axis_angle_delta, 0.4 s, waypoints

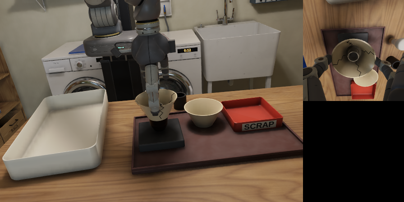R 620 324 152, 0 0 -100, -99 -13 0, 112, tips 0 -69 176, 30 124 157, 0 66 178, -30 124 157. Camera 1251 458 440, -88 -21 -42, -17 98 -11

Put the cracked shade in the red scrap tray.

position: 0.0 0.0 0.2; gripper: 9.6; thumb: 0.0 0.3 0.2; index: 0.0 -0.8 0.6; middle: 0.0 -1.2 0.1; ring: 0.0 -0.8 0.7
